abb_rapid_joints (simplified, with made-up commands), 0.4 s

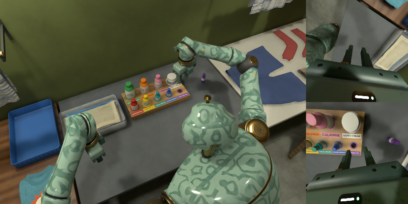R joints 138 49 -87 98 -125 133 2, 594 -265 118, 6 -1 -100, -1 -100 1, 37. L joints 154 58 -88 110 -120 151 83, 480 285 191, 1 0 -100, 100 -6 1, 25. Torso joints 58. Base. Camera 63 326 967, 48 -36 -80, -64 -77 -4
T_ROB_R: MoveAbsJ [137.9,49.2,-87.2,97.5,-125.1,132.7,2.3], v10, fine, tool0;
T_ROB_R: g_MoveTo 37.1;
T_ROB_L: MoveAbsJ [154.3,58.5,-88.0,109.9,-120.4,151.0,82.6], v10, fine, tool0;
T_ROB_L: g_MoveTo 25.3;
Set_torso [57.7];
Set_base [0.0,0.0,0.0];

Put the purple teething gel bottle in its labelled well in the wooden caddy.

T_ROB_R: MoveAbsJ [139.2,55.5,-89.0,98.2,-126.6,133.9,1.7], v150, fine, tool0;
Set_base [0.1,-0.2,0.0];
